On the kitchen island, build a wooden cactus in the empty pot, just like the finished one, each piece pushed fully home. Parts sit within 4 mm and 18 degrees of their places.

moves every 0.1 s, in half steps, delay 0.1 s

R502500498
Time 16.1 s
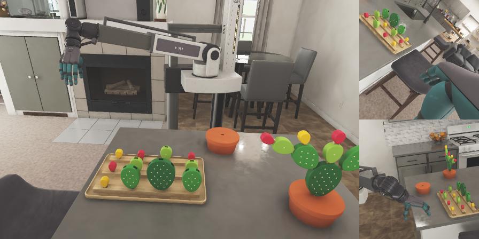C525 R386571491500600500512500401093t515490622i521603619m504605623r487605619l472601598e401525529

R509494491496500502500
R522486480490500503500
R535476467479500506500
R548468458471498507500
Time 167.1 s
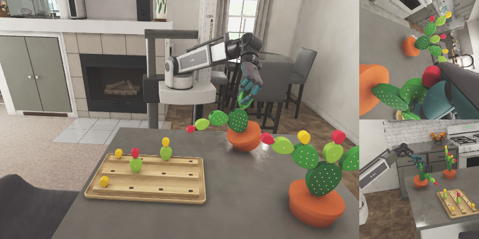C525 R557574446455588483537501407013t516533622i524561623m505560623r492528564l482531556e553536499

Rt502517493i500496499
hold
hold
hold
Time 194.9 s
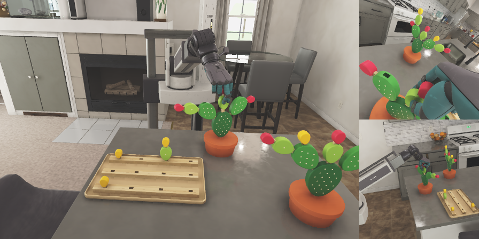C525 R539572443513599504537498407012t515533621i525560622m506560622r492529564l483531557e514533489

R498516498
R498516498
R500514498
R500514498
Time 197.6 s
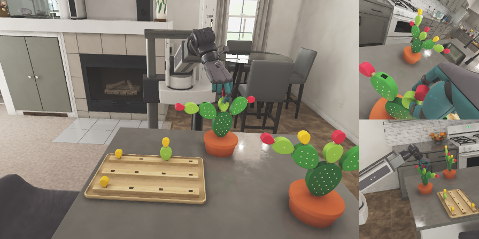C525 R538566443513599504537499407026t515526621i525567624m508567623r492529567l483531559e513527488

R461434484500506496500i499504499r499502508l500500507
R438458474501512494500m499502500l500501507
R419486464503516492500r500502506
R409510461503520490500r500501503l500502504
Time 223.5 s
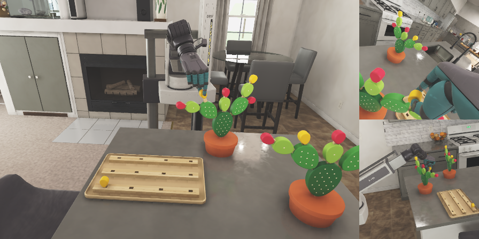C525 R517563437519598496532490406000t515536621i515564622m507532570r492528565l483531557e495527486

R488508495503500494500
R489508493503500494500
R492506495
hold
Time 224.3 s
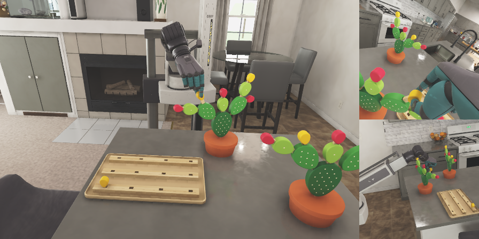C525 R515564436523597498532490406000t515536621i516563622m507533571r492529565l483531557e492528485

R502508498t504527488i505472490m500500499
R502512498
R504514498500500498500
R504514498
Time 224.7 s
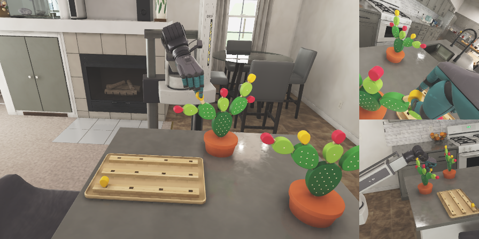C525 R514565436522597498531491405000t514537621i516563622m507533570r492529564l483531557e492529485

R504512498502498500500
hold
hold
hold
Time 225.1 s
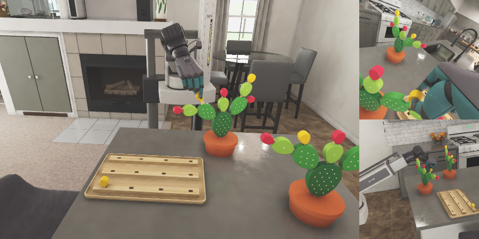C525 R514565436523597498531491405000t514537621i516563622m507533570r492529564l483531557e492529485

Rt506530485i506467487
Rt506531484i506466486
R506512501t507531483
hold
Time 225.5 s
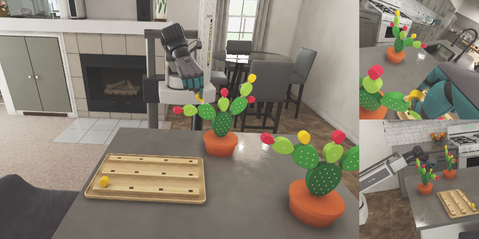C525 R514566436523597498531491405000t514537621i516563622m507533570r492529564l483531557e492530485

R506514499
R506514499
R506514501
R506514501
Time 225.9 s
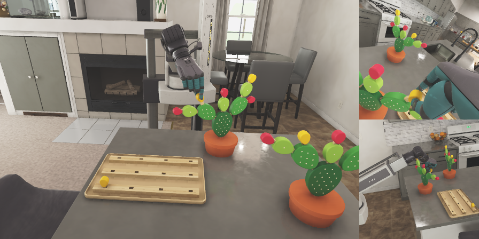C525 R515566436523597498531491405000t514538621i516564622m507533570r492529564l483531557e492530485

R506512499
hold
hold
hold
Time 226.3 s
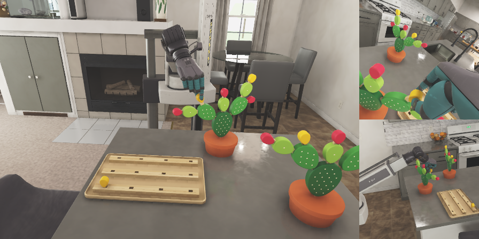C525 R515567436523597498531491405000t514538621i516564623m507533570r492529564l483531557e492531485

R504512498502500496500
R502514498505500490500
R502514498505500488500
R502516498505500490500
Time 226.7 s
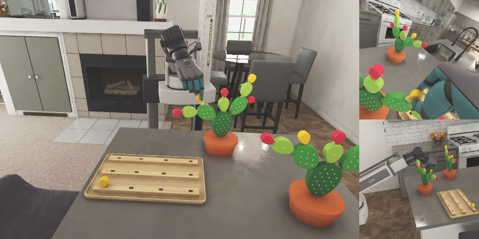C525 R515567436528596500530491405000t514538621i516564623m507533570r492529564l483531557e490532484

R504516500503498494500t508530484
R506518501502498496500
R508518501
R510516501
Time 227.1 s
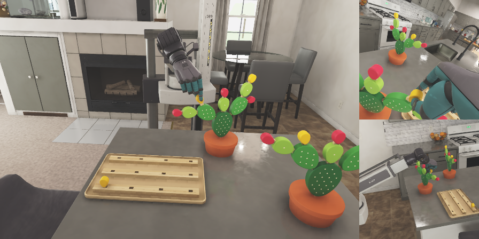C525 R515568436531595501530491405000t515538621i516564623m507533570r492529564l483531557e489533484

R510516501
R508516501
R508514501
hold
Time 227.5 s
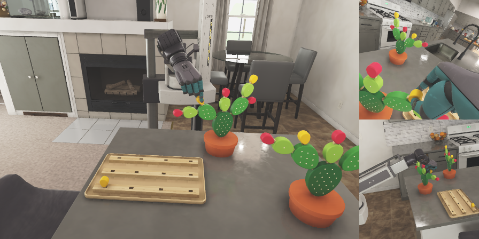C525 R515569436531595501530491405000t515538621i516564623m507533570r492529564l483531557e489534484

R504508498
R502504498
hold
R504504500500500502500
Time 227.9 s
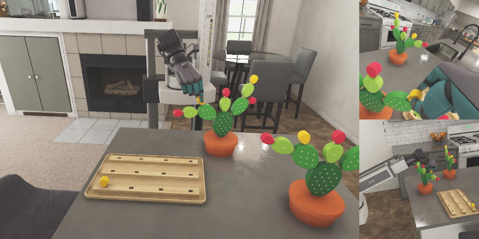C525 R515569436531595501531491405000t516537621i516564623m507533570r492529564l483531557e489533484

hold
R502506498
hold
hold
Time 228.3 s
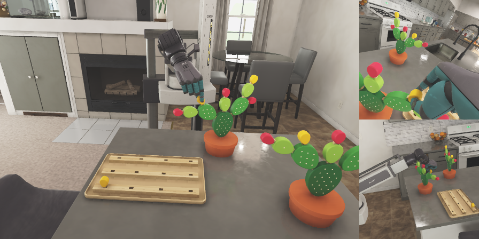C525 R515569436530595501531491405000t516537621i516564623m507533570r492529564l483531557e490533484

hold
hold
hold
hold
hold
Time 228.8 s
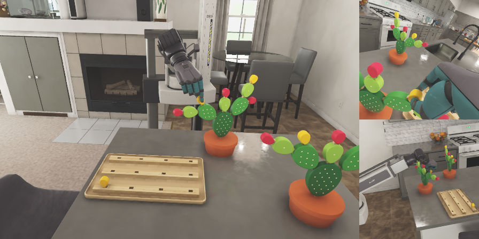C525 R515569436530595501531491405000t516537621i516564623m507533570r492529564l483531557e490533484

hold
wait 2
Ri506465485
hold
hold
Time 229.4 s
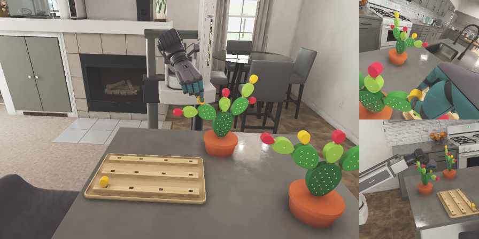C525 R515569436530595501531491405000t516537621i516564622m507533570r492529564l483531557e490533484

hold
hold
hold
hold
hold
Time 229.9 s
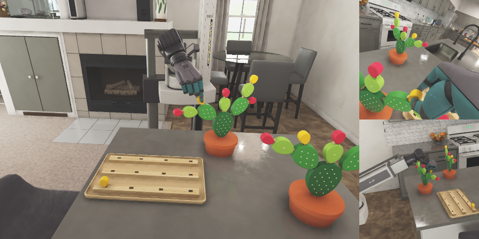C525 R515569436530595501531491405000t516537621i516564622m507533570r492529564l483531557e490533484

hold
hold
hold
hold
hold
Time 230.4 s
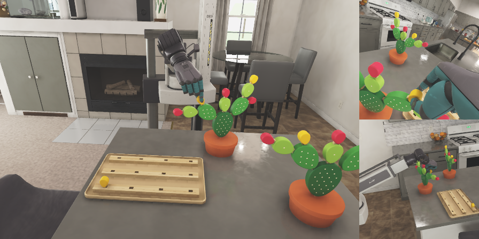C525 R515569436530595501531491405000t516537621i516564622m507533570r492529564l483531557e490533484

hold
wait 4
Rt505530484
hold
hold
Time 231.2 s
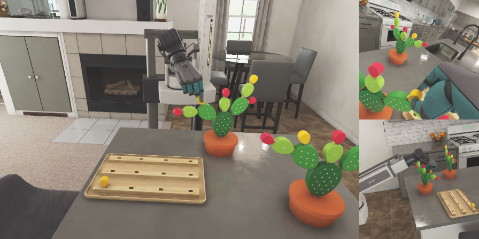C525 R515569436530595501531491405000t516537621i516564622m507533570r492529564l483531557e490533484

hold
hold
hold
hold
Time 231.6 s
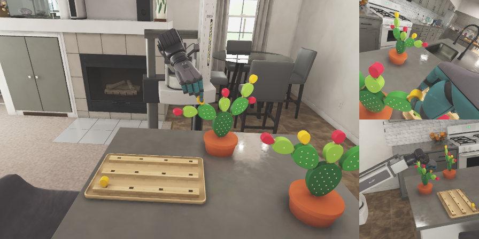C525 R515569436530595501531491405000t516537621i516564622m507533570r492529564l483531557e490533484

hold
hold
hold
hold
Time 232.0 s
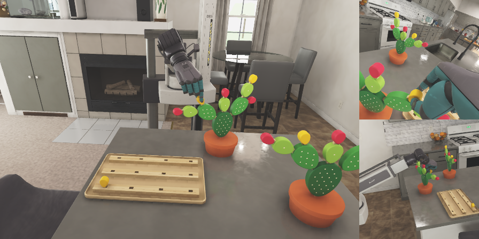C525 R515569436530595501531491405000t516537621i516564622m507533570r492529564l483531557e490533484

hold
hold
hold
hold
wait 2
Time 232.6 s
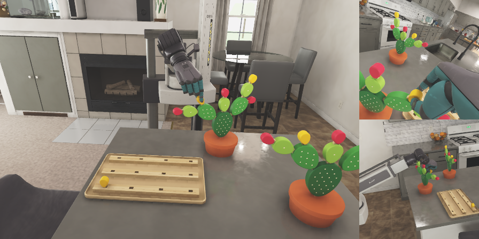C525 R515569436530595501531491405000t516537621i516564622m507533570r492529564l483531557e490533484

hold
hold
hold
hold
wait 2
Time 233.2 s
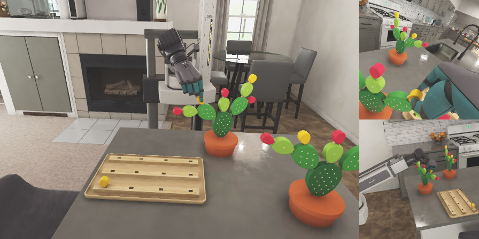C525 R515569436530595501531491405000t516537621i516564622m507533570r492529564l483531557e490533484

hold
hold
hold
hold
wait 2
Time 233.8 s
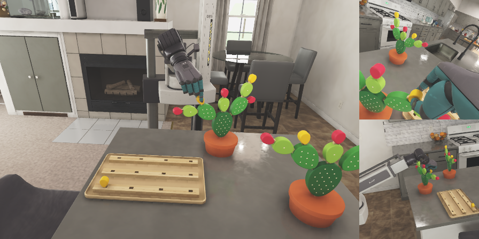C525 R515569436530595501531491405000t516537621i516564622m507533570r492529564l483531557e490533484

hold
hold
Rt504530484
hold
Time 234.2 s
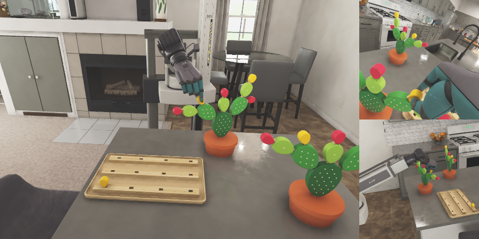C525 R515569436530595501531491405000t515537621i516564622m507533570r492529564l483531557e490533484

hold
hold
hold
hold
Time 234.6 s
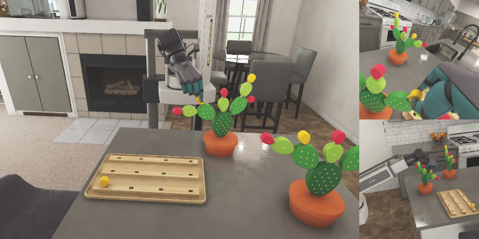C525 R515569436530595501530491405000t515538621i515564622m507533570r492529564l483531557e490533484

hold
hold
hold
hold
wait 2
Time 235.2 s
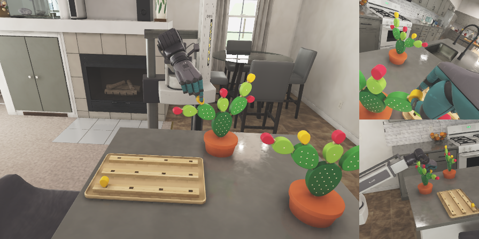C525 R515569436530595501530491405000t515538621i515564622m507533570r492529564l483531557e490533484

hold
hold
hold
hold
